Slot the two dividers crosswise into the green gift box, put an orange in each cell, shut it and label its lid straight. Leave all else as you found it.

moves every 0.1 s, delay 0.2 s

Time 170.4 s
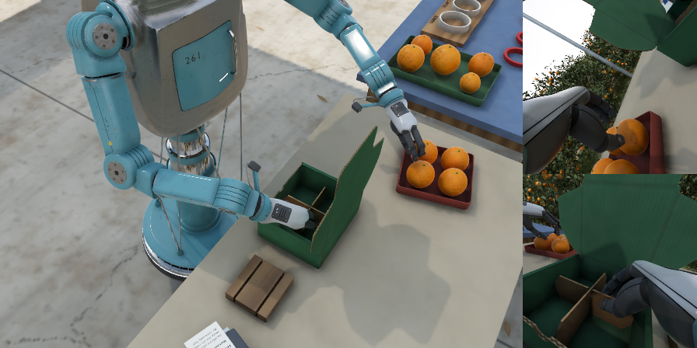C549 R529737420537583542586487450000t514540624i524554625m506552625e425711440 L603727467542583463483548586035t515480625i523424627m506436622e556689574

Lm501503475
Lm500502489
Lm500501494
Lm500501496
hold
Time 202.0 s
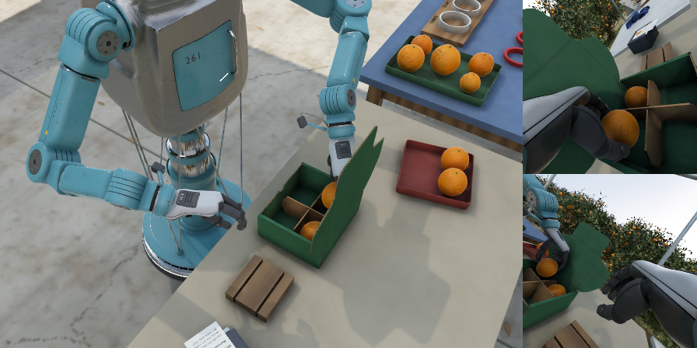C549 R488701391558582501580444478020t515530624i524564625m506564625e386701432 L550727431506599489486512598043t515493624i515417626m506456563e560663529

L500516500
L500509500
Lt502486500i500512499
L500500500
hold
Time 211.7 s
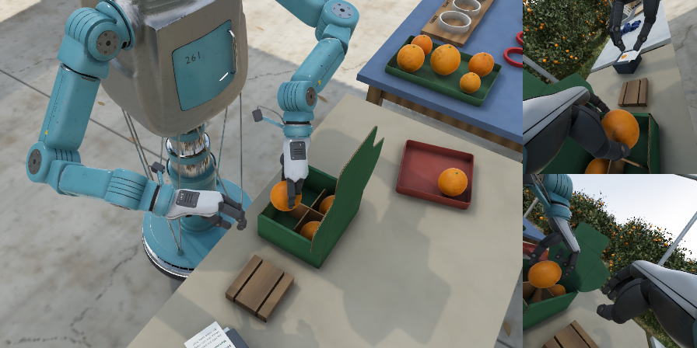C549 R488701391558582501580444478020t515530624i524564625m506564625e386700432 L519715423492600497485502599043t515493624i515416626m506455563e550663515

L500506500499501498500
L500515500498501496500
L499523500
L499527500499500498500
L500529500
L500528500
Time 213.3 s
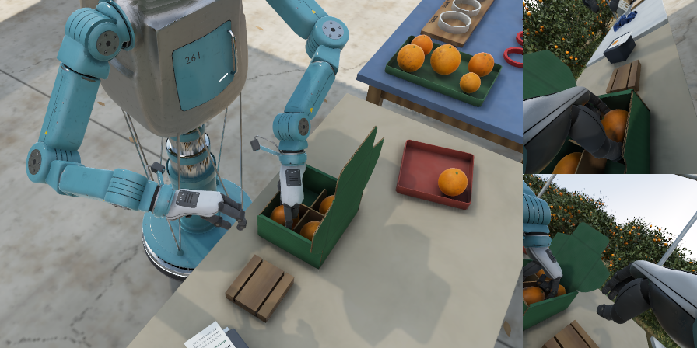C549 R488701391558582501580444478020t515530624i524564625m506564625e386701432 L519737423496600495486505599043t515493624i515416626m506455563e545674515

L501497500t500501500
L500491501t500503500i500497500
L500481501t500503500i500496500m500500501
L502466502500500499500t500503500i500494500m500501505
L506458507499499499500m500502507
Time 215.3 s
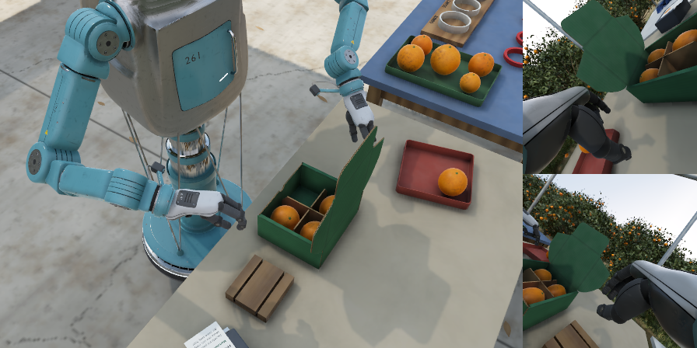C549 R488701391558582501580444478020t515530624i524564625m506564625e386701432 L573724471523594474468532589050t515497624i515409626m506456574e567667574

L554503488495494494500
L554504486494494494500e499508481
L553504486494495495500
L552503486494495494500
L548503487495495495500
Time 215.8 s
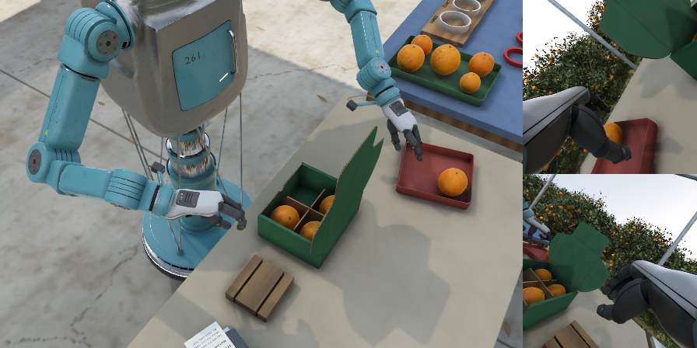C549 R488701391558582501580444478020t515530624i524564625m506564625e386701432 L603726466535588468463544582050t515497624i515409626m506456574e566671570

L537503489496495496500
L526501492497497497500
L513500496
L504500499499499499500
hold
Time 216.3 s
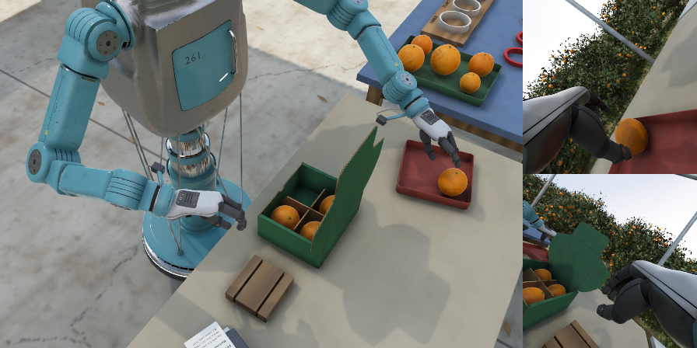C549 R488701391558582501580444478020t515530624i524564625m506564625e386700432 L623727460543583465461552576050t515497624i515409626m506456574e563676558

hold
L500499499
hold
hold
L500499499
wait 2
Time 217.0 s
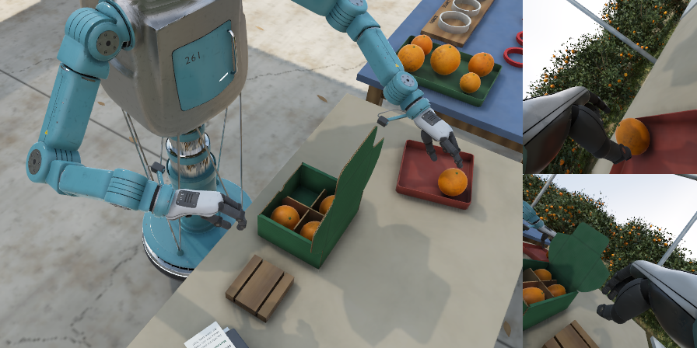C549 R488701391558582501580444478020t515530624i524564625m506564625e386700432 L623727460544583465461553575050t515497624i515409626m506456574e563677557

hold
L503507498t500506500i500494500
L506514495501500500500
L509519492t500505500i500495500
L511520491t500502500
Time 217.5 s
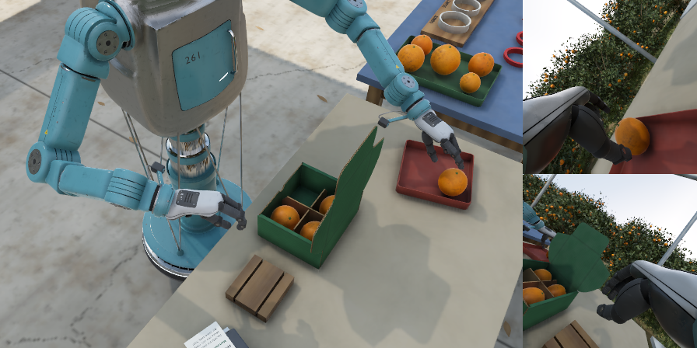C549 R488701391558582501580444478020t515530624i524564625m506564625e386700432 L624729459543583465461553575054t515500625i515406626m506456574e563678556

L510519492
L507516494
L504509496
L501504499
hold
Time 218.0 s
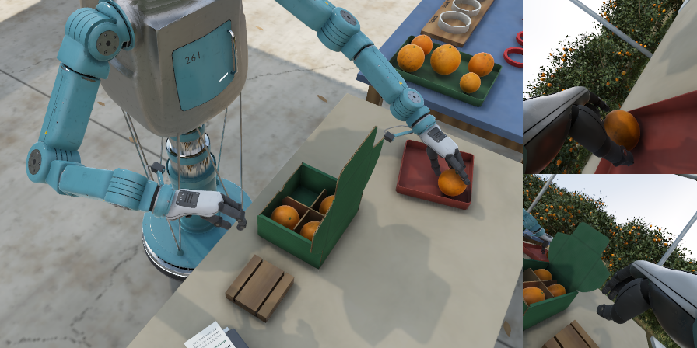C549 R488701391558582501580444478020t515530624i524564625m506564625e386700432 L629738455543583465461552576059t515504624i515403626m506456574e557683542

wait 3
Lt500495500i500505500
Lt500489500i500511500
Lt500489500i500511500
Lt500489500i500510500
Lt500498500i500501500
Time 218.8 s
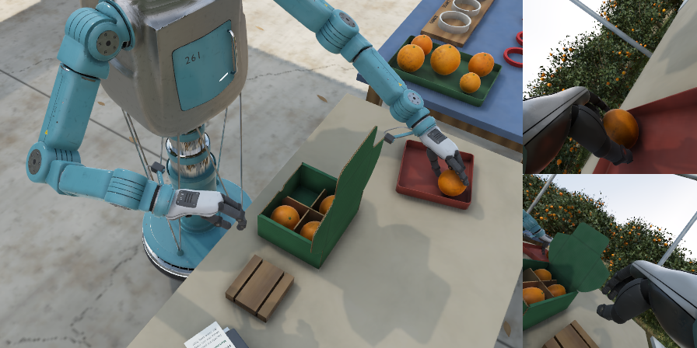C549 R488701391558582501580444478020t515530624i524564625m506564625e386700432 L629739455544583465461552576052t515499625i515408626m506456574e556684540

Lt500494500i500506500m500500498
Lt501489500i501511500m500500497
Lt501488500i501512500m500500497
L500495499t501486499i501513499m500500497
L500486499t500486499m500500497
L499473500500501500500m500500497
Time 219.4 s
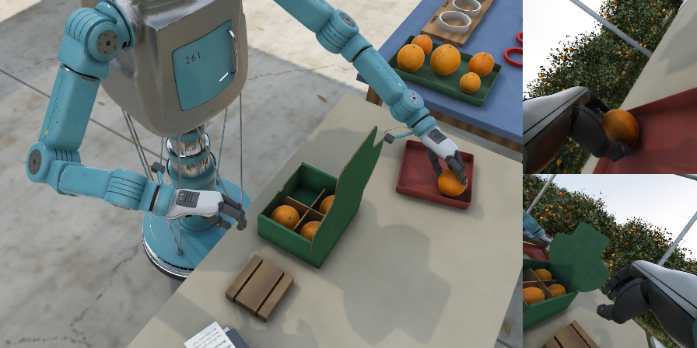C549 R488701391558582501580444478020t515530624i524564625m506564625e386700432 L629739455544583465461552576043t515493625i515414626m506456572e556684540

L496461503500502500500m500500497
L484462508500504501500m500500497
L468474515501507503500
L456485520502510504500m500500497
L452491521502511505500e508478540
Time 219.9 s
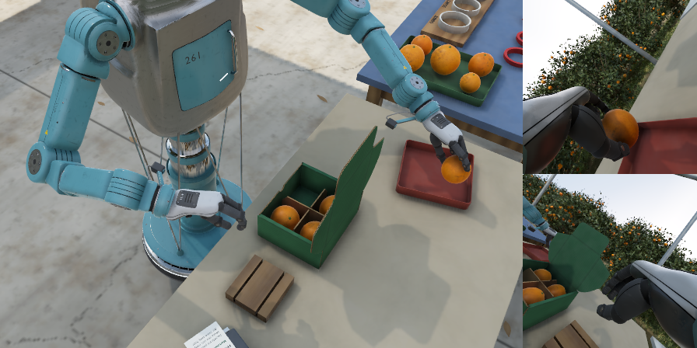C549 R488701391558582501580444478020t515530624i524564625m506564625e386700432 L626724456542583464463552577042t515492624i515415625m506456567e564673552

L451493521502511505500e504481536
L451494520502512504500m500499498e501484533
L450494517502512504500e501484525
L448494511503511505500
L448493504505510505500
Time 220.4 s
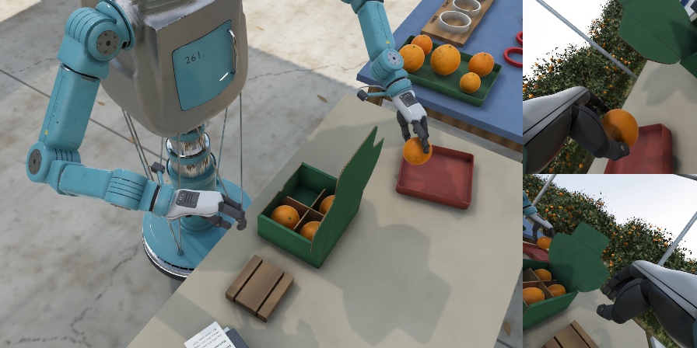C549 R488701391558582501580444478020t515530624i524564625m506564625e386700432 L601719467529587461474547585042t515492624i515415625m506456564e568663573

L448493496506509505500
L448494488508508505500
L450495480510507505500
L453496474511506505500e505477457
L454497470511504504500e502478450
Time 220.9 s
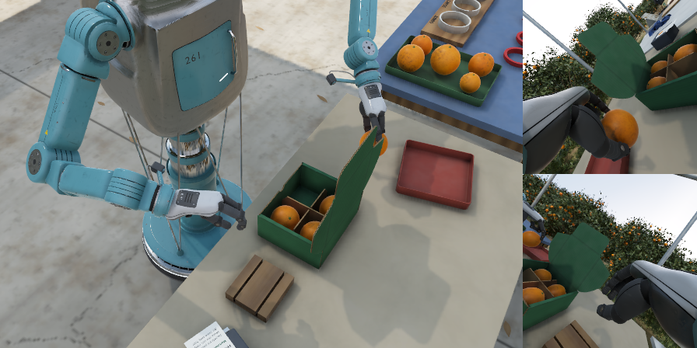C549 R488701391558582501580444478020t515530624i524564625m506564625e386701432 L573717469515593466485536592042t515492624i515415625m506455563e569654575

L456496469511503504500
L456496468512504504500
L457496468512504504500
L458497469511503504500e482482446
L465497475509502503500e482485457
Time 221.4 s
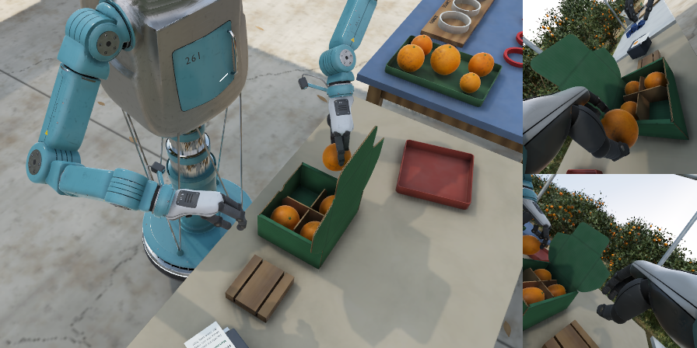C549 R488701391557582501580444478020t515530624i524564625m506564625e386701432 L549715454505599485491515598042t515492624i515415625m506455563e569643548

L474498482506502502500e485492469
L485499489503501502500e491497483
L494499495
L499498499500500500500
hold
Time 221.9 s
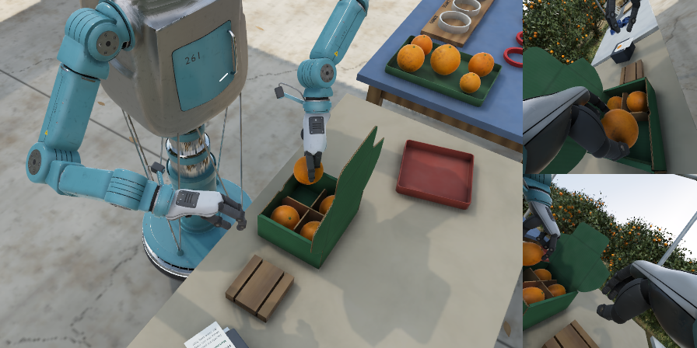C549 R488701391558582501580444478020t515530624i524564625m506564625e386701432 L532715443500600500494500600042t515492624i515415625m506455563e561637528

hold
L500507500
L500515500
L500523500500501500500
L500528500
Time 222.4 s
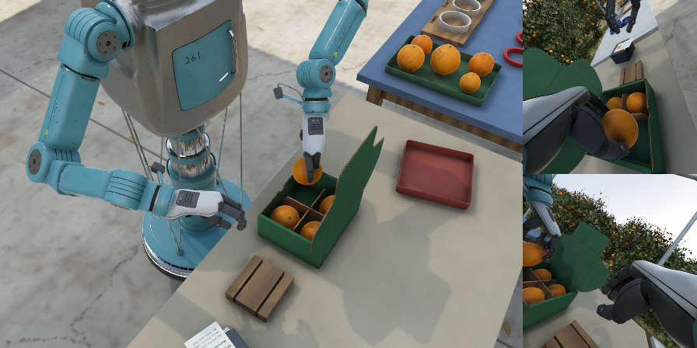C549 R488701391558582501580444478020t515530624i524564625m506564625e386700432 L532715443500600500494500600042t515492624i515415625m506455563e560637527

L500530500
L500528500e497519495
L500524500e497515496
L500519501
L499514501
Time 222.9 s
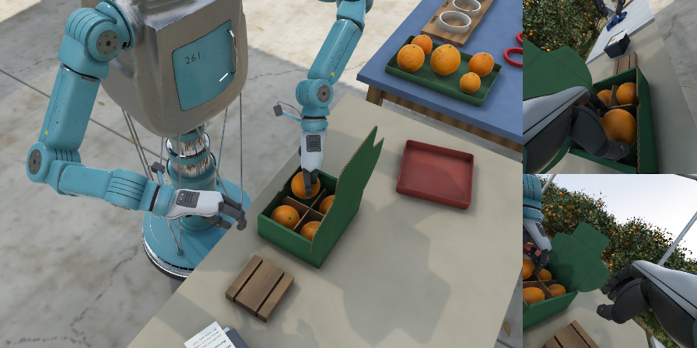C549 R488701391558582501580444478020t515530624i524564625m506564625e386700432 L532730443500600500495500600042t515492624i515415625m506455563e560648525

L500510500
L500506500
hold
L500499500
hold
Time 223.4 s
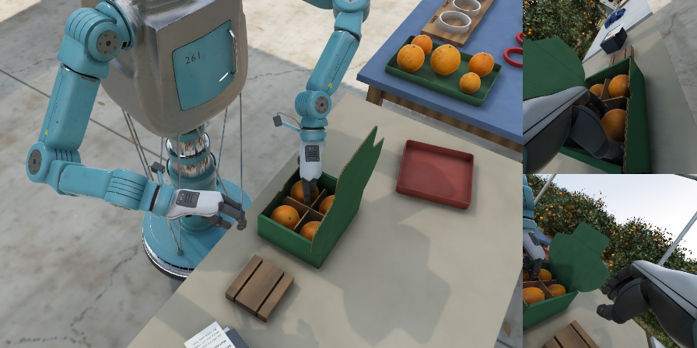C549 R488701391558582501580444478020t515530624i524564625m506564625e386700432 L532737443500600500495500600042t515492624i515415625m506455563e559653525

R501499500t500497500i500503500m500503500 Lt501490500i500509500
R504493498502500501500t500494500i500506500m500506500 Lt500497500i500503500
R509484496505501502500 L500499500t500501500i500499500
R516473494508502503500 Lt500501500i500499500
R522464492511502505500 L500498500t500502500i500497500
R526458491513503506500 L500491500t500503500i500497500
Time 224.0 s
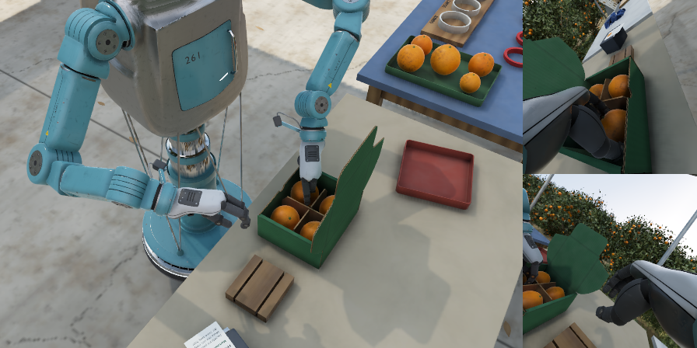C549 R490698391556583503580446475029t515525624i524569625m506569625e388699429 L532737443500600500495500600043t515492624i515415625m506455563e559653525

R528456491514503506500 L500480500t500504500i500496500m500501502
R532458494515503506500 L500466502500499501500m500501506
R537462499516503506500 L501457505499497503500e507471511
R542468506515504507500 L503462511496494508500m500500506e512479523
R545475511515504507500 L505474517493491512500m500500506
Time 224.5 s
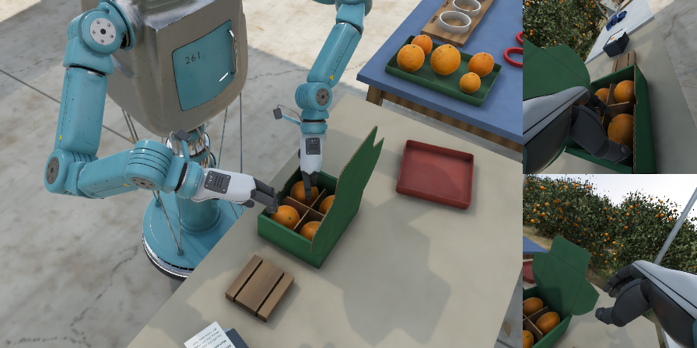C549 R504677387548585521584463460031t515524624i524570625m506570625e408687412 L532729443500600500495500600048t515496624i515410625m506456565e560647526

R547482516515503506500 L506484521492489514500
R548488519514503506500 L505488521492489514500m500500503
R546492519513503505500 L504489521492489514500
R542494518512503504500 L505490521493489514500m500500501
R532496515509503504500 L506491521493489514500
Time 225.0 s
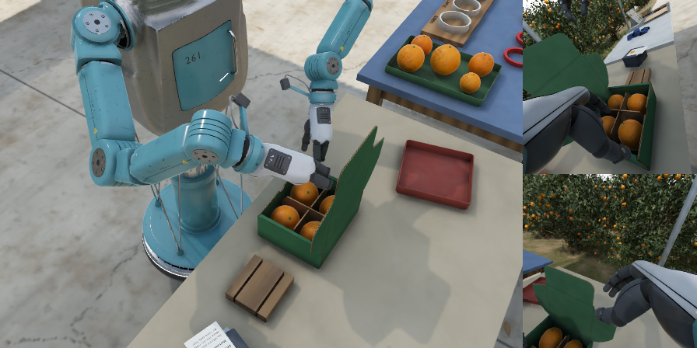C549 R527665394539581543585487448031t515524624i524570625m506570625e435674409 L533715451481597487478509597049t515497624i515410625m506456573e568646543

R522497510506502503500 L506491520492489514500
R511499505 L506491519492489514500
L508490517492489513500
L512490515492489513500
R499500499 L515491514492489514500
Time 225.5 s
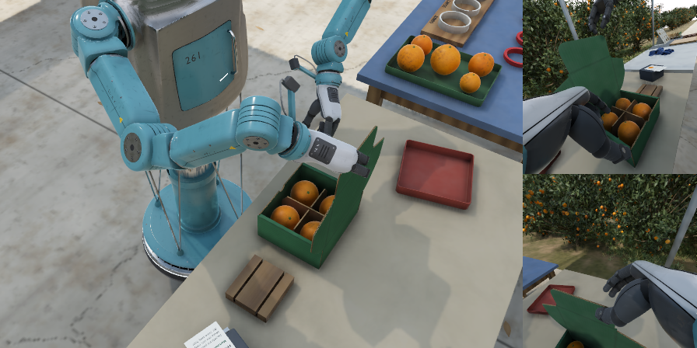C549 R542663401536577553583500444031t515524624i524570625m506570625e449667413 L536709462462587468455513588049t515497624i515410625m506456574e570654565

L520491511492489514500
L525491507492489514500
L532491501492489514500
L540491496492489514500
L547492490493490512500e501496498
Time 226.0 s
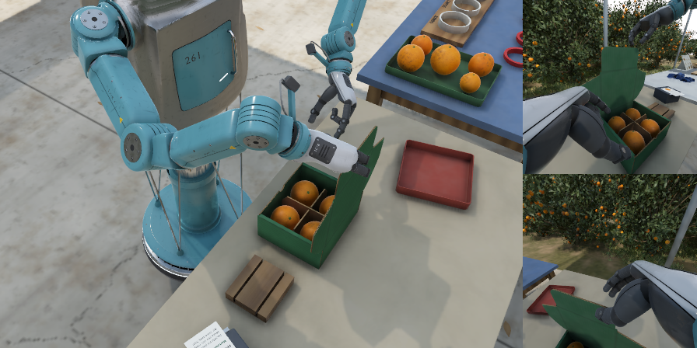C549 R542663401536577553583500444031t515524624i524570625m506570625e449667413 L545703467451569447435512575049t515497624i515410625m506456574e567660581

L550493485494491511500e505490487
L550493483494492510500
L548493484494492509500
L538494488495493507500
L525496492497495505500
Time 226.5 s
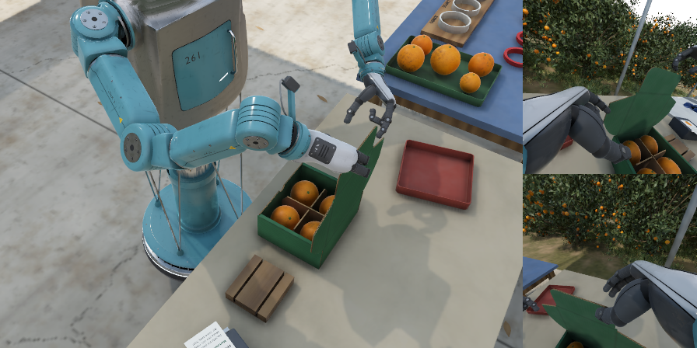C549 R542663401536577553583500444031t515524624i524570625m506570625e449667413 L568698461448550431421504562049t515497624i515410625m506456574e568657578

L513498495
L505499498
hold
hold
hold
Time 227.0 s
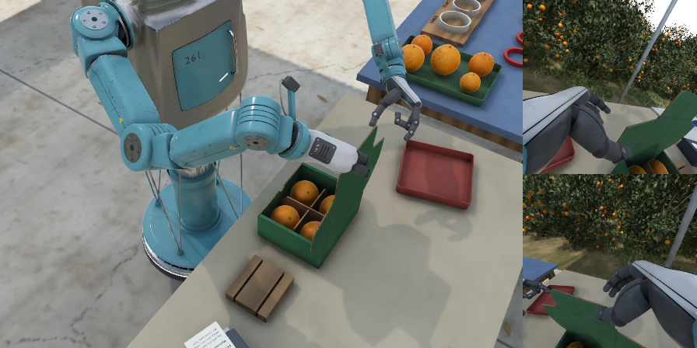C549 R542663401536577553583500444031t515524624i524570625m506570625e449667413 L580696457449542425417500556049t515497624i515410625m506456574e570653573

hold
L500501500
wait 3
Lt500501500i501499500m500500501
Lt500504500i502495500m499499511
Lt500509500i505490500m499486535
Lt500513499i506488499m499463547
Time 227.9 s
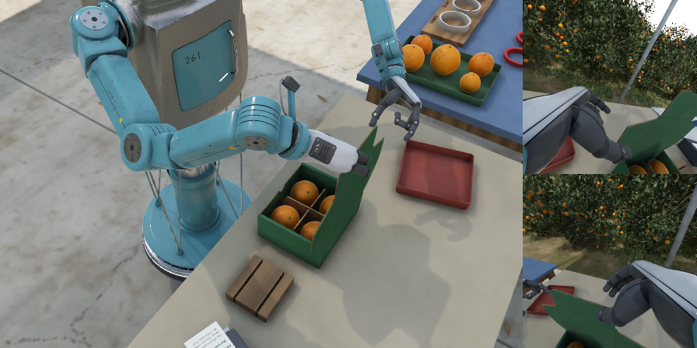C549 R542663401536577553583500444031t515524624i524570625m506570625e449667413 L580696457450542425417500556049t515497624i515409625m506456574e569654573

Lt500511499i506493500m501443538
Li504494499m501456517
Lt500503499m501473502
Lm501487499
hold
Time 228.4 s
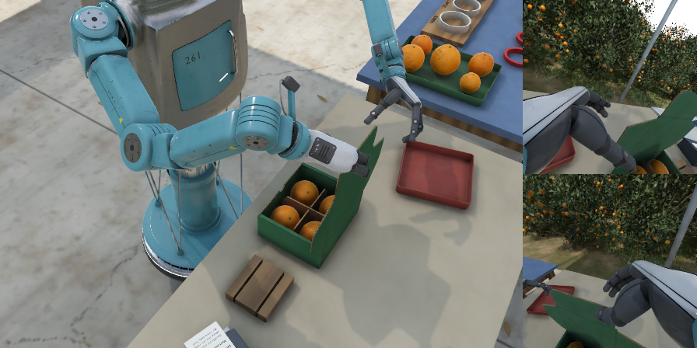C549 R542663401536577553583500444031t515524624i524570625m506570625e449667413 L580696457450542425417500556095t515511623i523396625m506406626e569654573

hold
hold
hold
R503505504t500505500i500497500m500496500 L498501499t500490501i500504501m500505500
R506511508t500506500i500496500m500495500 L497502498t500485501i500510501m500511500
R508514510 L498502498t500484501i501512501m500512500
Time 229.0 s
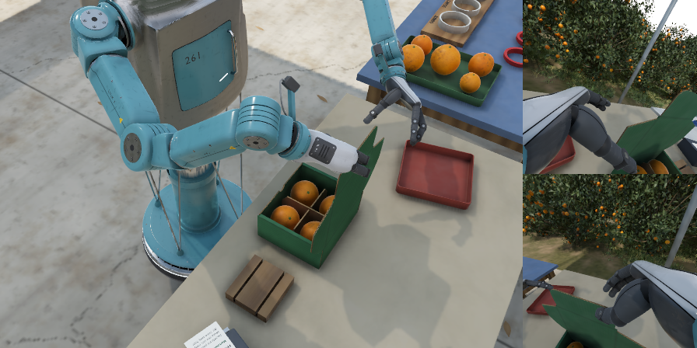C549 R542663401536577553583500444031t515524624i524570625m506570625e449667413 L580696457450542425417500556096t515512623i523394624m507394625e569654573

R508515510t500505500i500496500m500495500 Lt500486500i501512500m500512500
R507515510t500504500i500496500m500495500 Lt500486500i500511500m500512500
R506512509t500504500i500496500m500495500 Lt500486500i500511500m500512500
R503507505t500504500i500496500m500495500 Lt500486500i500511500m500512500
Rt500504500i500496500m500495500 Lt500489500i500511500m500512500
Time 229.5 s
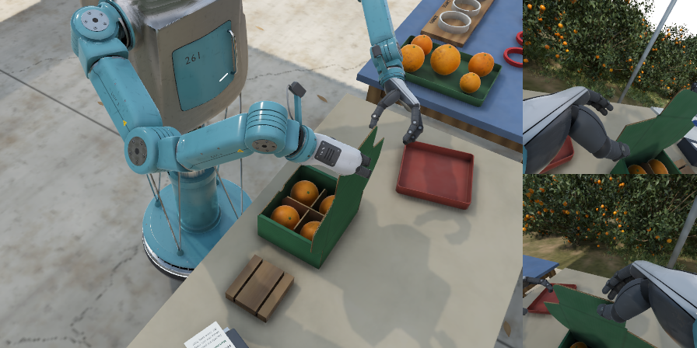C549 R546670406536577553583500444018t515531624i524564625m506563625e450672415 L580697456450542425417500556066t515491624i524411626m507410625e569655572

Rt500504500i500496500m500495500 Li500512500m500512500
Rt500504500i500496500m500495500 Lt500499500i500507500m500507500
Rt500504500i500496500m500495500 Lt500499500i500506500m500505500
Rt500504500i500496500m500495500 Lt500499500i500502500m500501500
Rt500501500i500495500m500499500 Lt501488497i499507498m500506498
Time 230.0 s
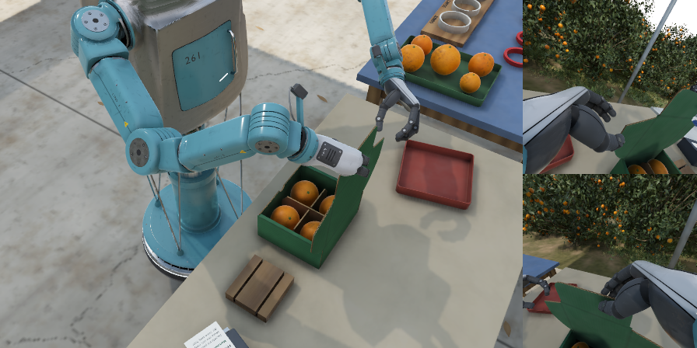C549 R547672407536577553583500444005t515537624i524558625m506556625e450673416 L580697456450542425417500556034t515477624i524428626m506428625e569655572

Rt500500499i500495500 Lt500499500i500502500m500501500
R498501502499500498500t500503499i500498500m500498499 Lt501490498i499507499m500506499
R496501503497500495500t501515496i499496498m499492497 Lt499505501i500498501m500498501
R492502505494500491500t503526489i497491495m499487493 Lm500499501
R489502507492500488500t504533484i496486493m498484491
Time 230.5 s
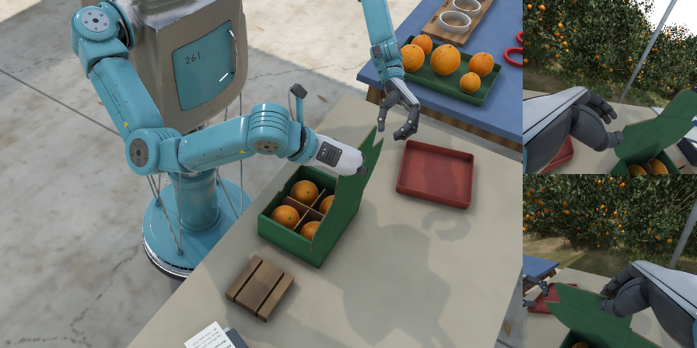C549 R546672407537577553583499444001t515537624i524553626m507554626e450674416 L580697456450542425417500556024t516471623i523433625m506432625e569655572

R487503508491500486500
R487504509490500485500t503530485i497485493m496484491
R487507508490500484500
R488509508490499484500
R488511508490499485500
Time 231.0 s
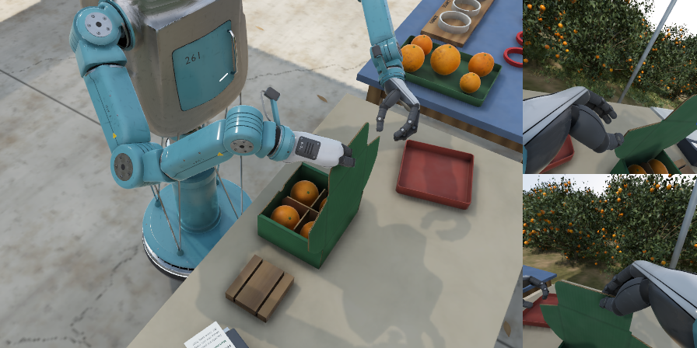C549 R542672411554574541579472446000t516541624i523554625m508552625e438686417 L580697456450542425417500556029t515475624i523431626m507431626e569655572

R489513508490500486500
R490516508489500486500
R491519507489500486500
R492522506490500486500t501528486i495483492m497483490
R494525506490500486500t501529485i495484493m497484491
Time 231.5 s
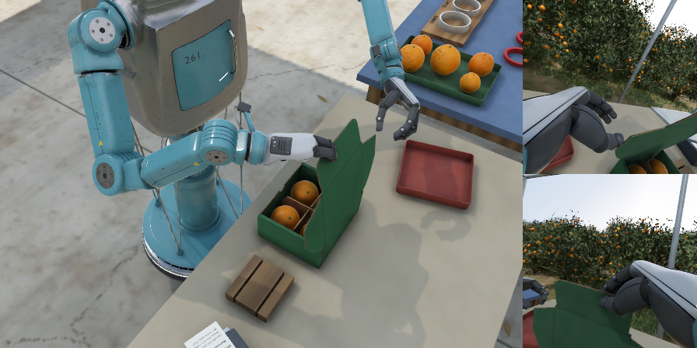C549 R535674415574561528567441455000t518542624i525555625m508553626e425699424 L579697456450542425417501556029t515475624i523431626m507431626e569655572

R495527506490499486500
R496525506490499486500
R498523505492500488500t504529485m498481490
R498523501493501490500e487462465
R498524499493501490500t506530484i499487494
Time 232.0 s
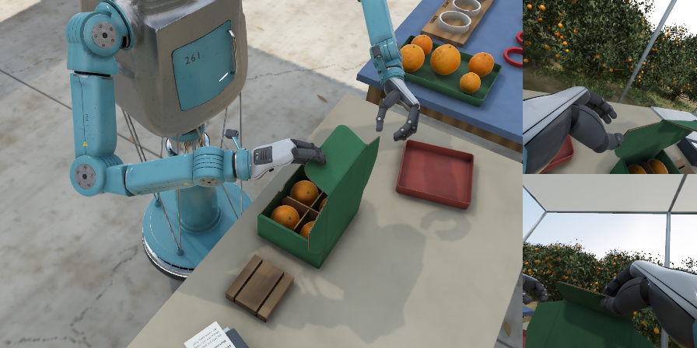C549 R531682418589542518546417469000t515542624i522554625m507555626e410702425 L579697456450542425417500556029t515475624i523431626m507431626e569655572

R499526498492500489500
R500528498493499490500i498489495m498480489
R501526498494499493500
R502521498497500497500
R502514498499500500500
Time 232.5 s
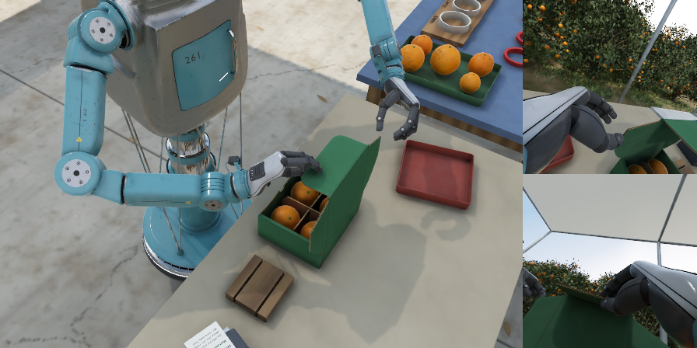C549 R531690418597522512524405483000t514541624i524552624m507557627e409691416 L580697456450542425417501556029t515475624i523431626m507431626e569655573

hold
Rt508530484m495475487
hold
hold
Rt509531484i498490496
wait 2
Rt510530484m495474486
hold
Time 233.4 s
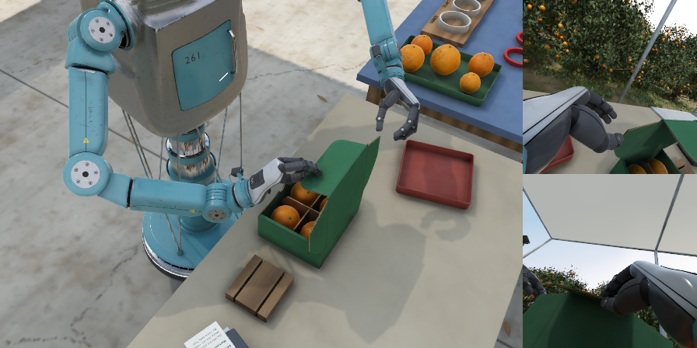C549 R531693418598516512518403486000t514542624i523553625m509560628e412693416 L579697456450542425417500556029t515475624i523431626m507431626e569655572

hold
Rt508522490i499493497m496481491
R500509497t502507498i500498499m499494498
R500509497t501499500i500501500m501500500
R499508497t501499500i500501500m502500499
R493503497t501498500i499501500m501500499
R484499495501500503500t500498500i499501500m500500499
R476498486504499505500t500493500i500506500m499503499
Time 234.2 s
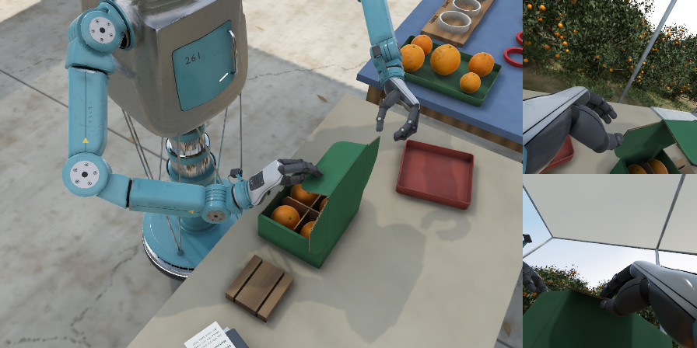C549 R530694418598518512520403486004t514540624i523556625m509563629e411693416 L580697456450542425417500556029t515475624i523431626m507431626e569655572

R473497477508498507500t501488500i500513499m498507497
R480498469511497509500t501487500i500516499m498508496
R488500465513496511500i500512499m498505496
R492501463514496512500i501502500m498501497
R492501463514497512500i501497500m499498500
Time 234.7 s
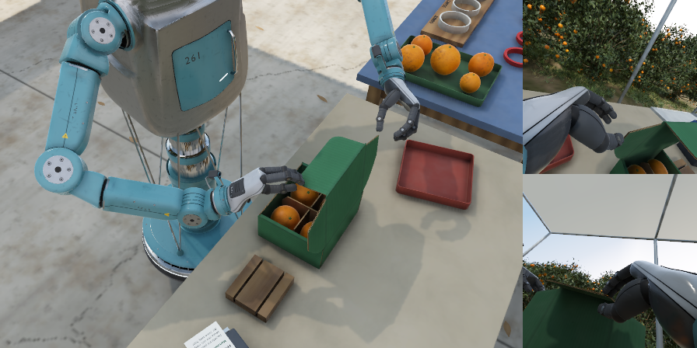C549 R519693410595526517529407477025t515530624i523568625m508571626e400685412 L580697456450542425417500556029t515475624i523431626m507431626e569655572

R492501464514497512500i500496501m500497502
R492500465514496512500
R495500469514496512500
R498501472514496512500i500499500m500499500
R501501477514496512500
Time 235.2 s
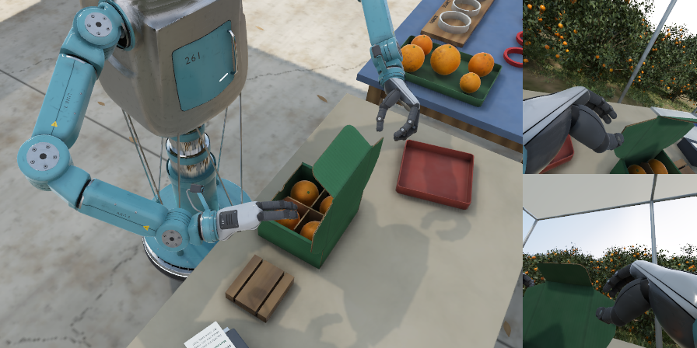C549 R515694391586540532550424458030t515525624i524570625m506570625e399671406 L580697456450542425417500556029t515475624i523431626m507431626e569655573

R503501481514497512500
R505502484514497512500
R508502487514496512500
R510501490515496512500
R511501493515497512500
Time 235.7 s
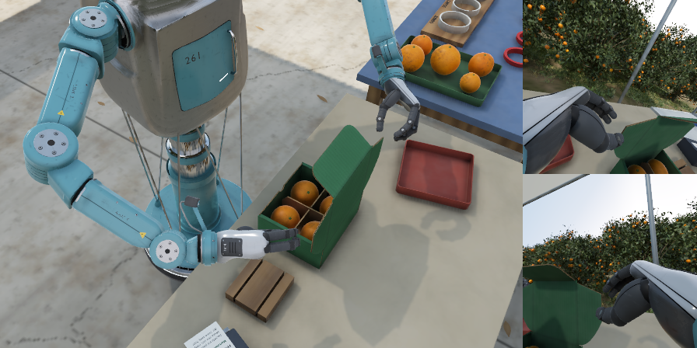C549 R515695380574547549568450446029t515525624i524569625m506569625e407660402 L580697456450542425417500556029t515475624i523431626m507431626e569655572

R512502494514497512500
R513502494513496512500
R513502495513496511500
R512502496512497510500
R509502497510498508500
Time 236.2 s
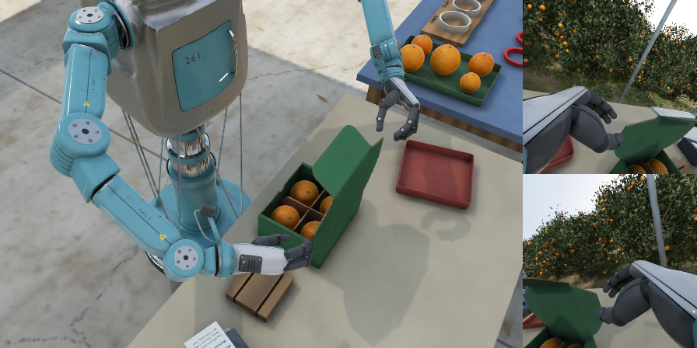C549 R520696376559546566580480443029t515525624i524569625m506569625e423654401 L580697456450542425417500556029t515475624i523431626m507431626e569655572

R506501498507499506500
hold
hold
R500500500500500500500
hold
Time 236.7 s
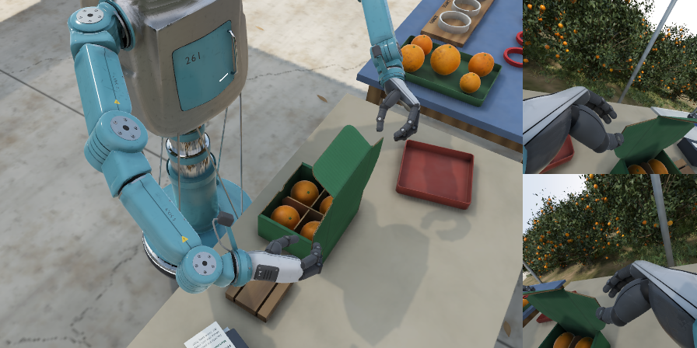C549 R524697375551542575583500444029t515525624i524569625m506569625e436656404 L580697456450542425417500556029t515475624i523431626m507431626e569655572

hold
R505504504t500502500i500497500m500497500 L496503495500500501500t500498501i500503500m500503500
R509507508500499500500t500504500i500495500m500495500 L492506490t500496501i500506500m500506500
R512509513m500495500 L490508487t500495500
R512509515t500504500i500495500m500495500 L490509486t500494500i500506500m500506500
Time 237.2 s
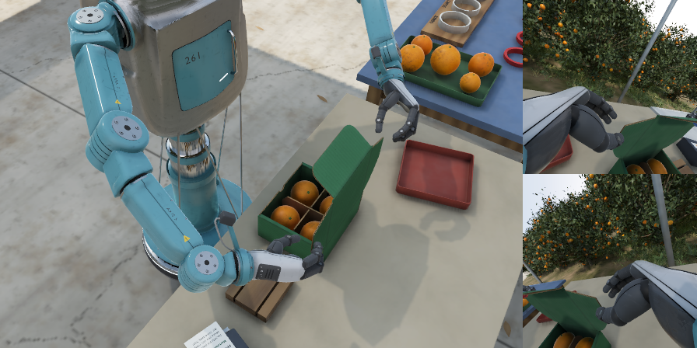C549 R525698377551542575583500444027t515526624i524567625m506568625e437656404 L578698455449542425417500556027t515475624i523433626m507432626e569656572

R510507514t500504500i500495500m500495500 L490508487t500494500i500506500m500506500
R508506511t500504500i500495500m500495500 L492506489i500506500m500506500
R505504507t500504500i500495500m500495500 L496503493t500495500i500506500m500506500
Rt500504500i500495500m500495500 Lt500494500i500506500m500506500
Rt500504500i500495500m500495500 L500500500t500494500i500506500m500506500
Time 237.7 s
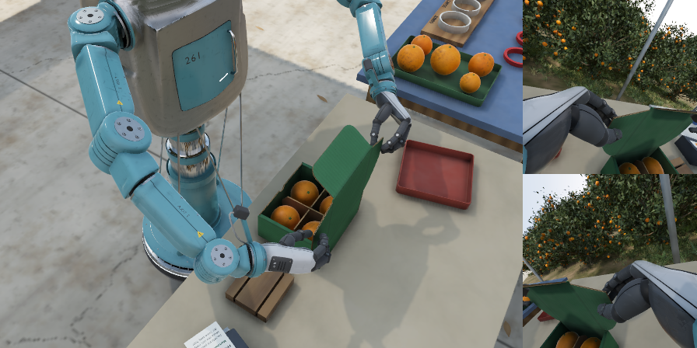C549 R530702383550542576583500445013t515532624i524560625m506560625e438657405 L574701448449542425417500556010t515467625i523442626m507442626e568664567

Rt500504500i500494500m500495500 Lt500494499i500505499m500505499
Rt500504500i500494500m500495500 Lt500497499i500503499m500502499
Rt500504500m500496500 Lt501489496i499506498m499505497
Rt500501500i500498499m500499499 Lt502480492i498510496m499509495
Rt501510496i498494497m499495497 Lt503473488i496513494m499512493
